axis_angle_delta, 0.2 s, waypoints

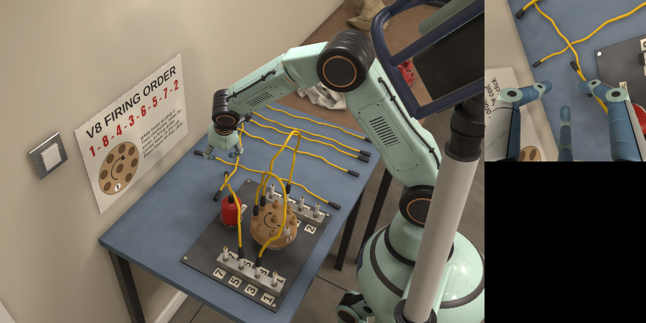R 570 -20 980, 27 -28 -92, -61 69 -39, 48, tips 0 -32 147, 27 16 146, -28 16 146. Base. Camera -7 830 1904, 37 -63 -69, -86 -52 1

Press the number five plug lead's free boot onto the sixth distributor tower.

position: -0.5 -0.5 -2.9; rotation: 0.10 0.99 0.00 2.5; gripper: 4.8; thumb: 0.0 -0.1 0.0; index: 0.0 0.0 0.0; middle: 0.0 0.0 0.0
base: 0.0 0.0 0.0
